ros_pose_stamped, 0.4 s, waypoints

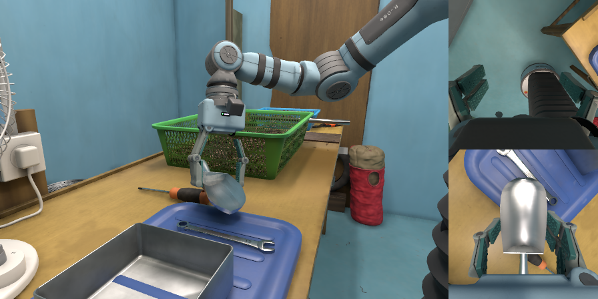R 402 -391 86, 15 26 -95, 99 -4 14, 74. L 552 212 200, 0 0 -100, 0 -100 0, 120. Camera 571 84 269, -34 -91 -24, -93 36 -1
right_pose: {position: {x: 0.4021, y: -0.3912, z: 0.0858}, orientation: {x: -0.707, y: -0.691, z: -0.146, w: 0.043}}
right_gripper: {position: 0.0737}
left_pose: {position: {x: 0.5523, y: 0.2116, z: 0.1995}, orientation: {x: -1.000, y: 0.000, z: 0.000, w: 0.001}}
left_gripper: {position: 0.1200}

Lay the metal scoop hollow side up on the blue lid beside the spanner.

right_pose: {position: {x: 0.3987, y: -0.3527, z: 0.0846}, orientation: {x: -0.540, y: -0.827, z: -0.134, w: 0.076}}
right_gripper: {position: 0.0639}
left_pose: {position: {x: 0.5521, y: 0.2117, z: 0.1996}, orientation: {x: -1.000, y: 0.000, z: 0.000, w: 0.000}}
